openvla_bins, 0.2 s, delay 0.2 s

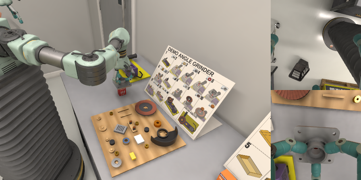R -72 -50 947, 0 80 60, -100 0 1, 34, tips 0 -25 133, 22 12 132, -22 13 132. L -785 -441 1109, 0 79 61, 95 19 -25, 142, tips 0 82 147, 71 -41 147, -71 -41 147. Base. Camera 663, 0 -79 -61

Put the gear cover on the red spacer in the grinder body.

123 101 154 128 127 127 35 128 128 128 128 128 128 128 128 128 128 128 128 128 128 128 255 128 128 128 128 128 128 128 128 128 128 128 128
